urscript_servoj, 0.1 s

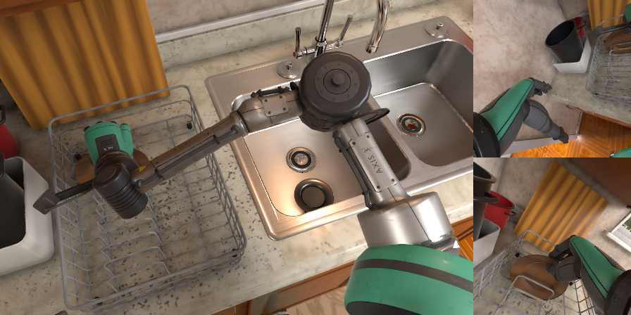R joints -57 136 63 103 46 -84 110, 617 -238 325, 37 -18 -91, 65 -64 40, 0, tips 16 43 123, 22 56 125, 5 56 124, -12 55 120, -27 55 108. L joints 121 42 -77 113 83 -98 70, 443 103 452, 0 0 -100, -100 0 0, 96, tips 15 12 123, 21 -106 124, 4 -106 125, -13 -107 122, -28 -104 102. Torso joints 240. Camera 220 -18 914, 23 -47 -85, -90 -43 -1
servoj([-0.9951, 2.3790, 1.0937, 1.7990, 0.7947, -1.4703, 1.9131]) # right
rq_move(255) # right
set_thumb([0.016, 0.043, 0.123]) # right
set_index([0.022, 0.056, 0.125]) # right
set_middle([0.005, 0.056, 0.124]) # right
set_ring([-0.012, 0.055, 0.120]) # right
set_little([-0.027, 0.055, 0.108]) # right
servoj([2.1112, 0.7329, -1.3417, 1.9800, 1.4419, -1.7166, 1.2154]) # left
rq_move(0) # left
set_thumb([0.015, 0.012, 0.123]) # left
set_index([0.021, -0.106, 0.124]) # left
set_middle([0.004, -0.106, 0.125]) # left
set_ring([-0.013, -0.107, 0.122]) # left
set_little([-0.028, -0.104, 0.102]) # left
set_torso([0.240])

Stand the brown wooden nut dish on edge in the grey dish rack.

servoj([-0.9969, 2.3785, 1.0925, 1.7982, 0.7962, -1.4692, 1.9126]) # right
set_thumb([0.016, 0.042, 0.123]) # right
set_index([0.022, 0.057, 0.125]) # right
set_middle([0.005, 0.057, 0.124]) # right
set_ring([-0.012, 0.056, 0.120]) # right
set_little([-0.028, 0.055, 0.108]) # right
servoj([2.1115, 0.7321, -1.3417, 1.9787, 1.4419, -1.7169, 1.2149]) # left
